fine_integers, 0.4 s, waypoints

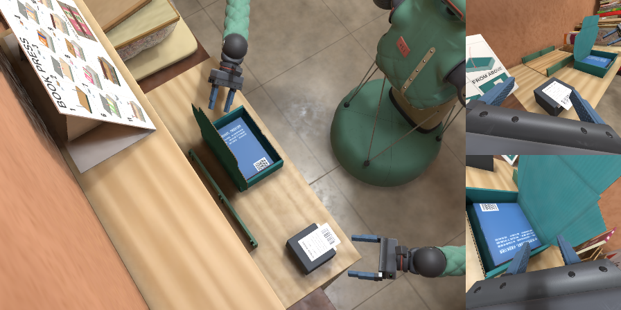R 816 -202 137, 67 56 -49, 72 -34 61, 53. L 753 447 188, 73 -63 -26, -69 -66 -31, 110. Base. Camera 1188 517 1776, -18 -31 -93, -84 54 -2
81566,-20211,13654,19905,17888,15748,5328,75344,44749,18759,20155,-11559,17431,11000,0,0,0

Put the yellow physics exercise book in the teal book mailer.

86839,-27090,14574,19737,14073,15674,3928,75385,44716,18734,20175,-11549,17398,11000,-4,-7,-2
